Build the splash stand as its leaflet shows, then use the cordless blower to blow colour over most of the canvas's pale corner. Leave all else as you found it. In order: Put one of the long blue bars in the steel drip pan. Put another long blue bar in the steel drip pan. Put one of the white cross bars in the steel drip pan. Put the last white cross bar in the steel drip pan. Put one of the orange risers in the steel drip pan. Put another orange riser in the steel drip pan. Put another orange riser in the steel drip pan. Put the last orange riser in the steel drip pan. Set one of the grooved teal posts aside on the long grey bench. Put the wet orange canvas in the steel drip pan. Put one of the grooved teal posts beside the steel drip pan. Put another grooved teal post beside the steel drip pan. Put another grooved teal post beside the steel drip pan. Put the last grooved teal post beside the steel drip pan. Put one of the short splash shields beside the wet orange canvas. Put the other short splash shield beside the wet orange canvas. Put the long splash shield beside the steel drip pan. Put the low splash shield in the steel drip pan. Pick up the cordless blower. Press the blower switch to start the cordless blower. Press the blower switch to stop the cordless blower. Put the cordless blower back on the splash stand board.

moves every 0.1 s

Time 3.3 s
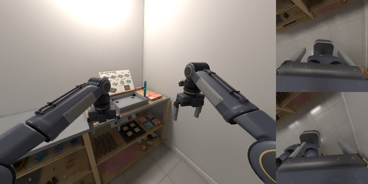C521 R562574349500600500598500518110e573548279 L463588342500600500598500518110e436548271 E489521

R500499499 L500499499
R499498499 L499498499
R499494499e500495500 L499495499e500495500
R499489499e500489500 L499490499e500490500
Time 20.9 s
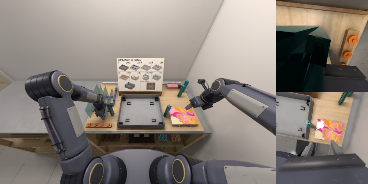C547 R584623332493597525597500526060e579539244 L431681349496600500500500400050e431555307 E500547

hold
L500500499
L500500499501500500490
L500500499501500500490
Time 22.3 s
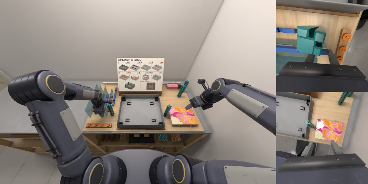C547 R584623331493597525597500526060e579539244 L431669349496600500500500400043e430551301 E500547

L500445500
L501445499
L504446498500502500500
L508447498500506500500
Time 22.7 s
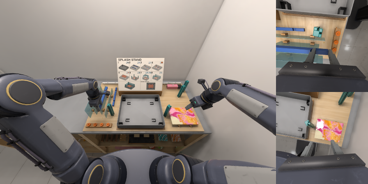C547 R584623332493597525597500526060e579539244 L432646348496600500498500400043e429543286 E500547

L513457497500512500500
L517467496500516500500
L520476495500518500500
L521480495500519500500
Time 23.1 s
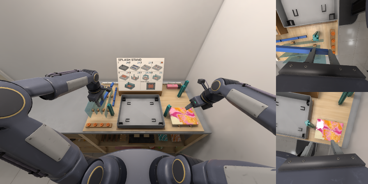C547 R584623332493597525597500526060e579539244 L439633347496600501474500403043e428540278 E500547

L522484495500519500500
L522489495500519499500
L522493495500519499500
L522495495501519500500
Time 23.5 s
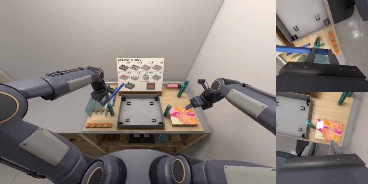C547 R584623332493597525597500526060e579539244 L448629345497600501449499414043e428540276 E500547

L522498495501519500500
L522501494501519500500
L521505494500518499500
L522508494500519499500
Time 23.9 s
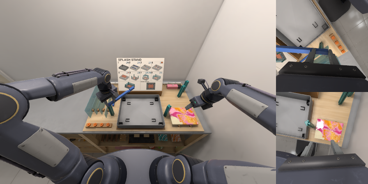C547 R584623332493597525597500526060e579539244 L458630344498600503427500431043e429539276 E500547

L522512495500519500500
L522515495500519500500
L522519495501519499500
L522522494501519499500
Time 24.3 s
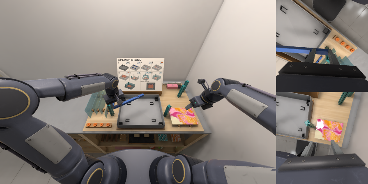C547 R584623332493597525597500526060e579539244 L467637342499600503411500454043e431540281 E500547

L522525494501519500500
L522528494500519500500e514505520
L522531495500519500500
L521534494500519499500
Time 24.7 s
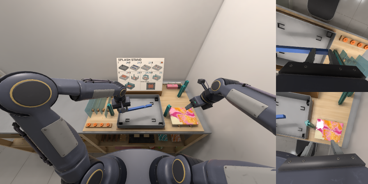C547 R584623332493597525597500526060e579539244 L476650340499600504402500481043e437542289 E500547

L519534495500519499500
L516532496501517499500
L511531497501510500500
L507531497500504500500
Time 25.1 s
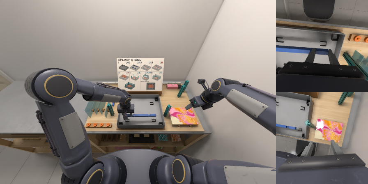C547 R584623332493597525597500526060e579539244 L482664338500600504400500500043e442547299 E500547

L503525498
L501518499
L499516499
L499514499
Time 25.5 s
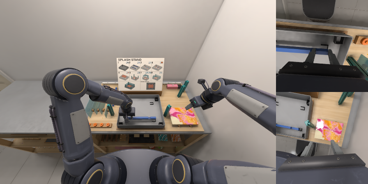C547 R584623332493597525597500526060e579539244 L483672338500600504400500500043e446551305 E500547

L499508499
hold
hold
L500499499
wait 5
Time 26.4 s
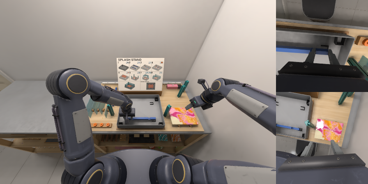C547 R584623332493597525597500526060e579539244 L483674338500600504400500500043e447552307 E500547

L499506499
L499512499501501500500
L499514499
L500511499
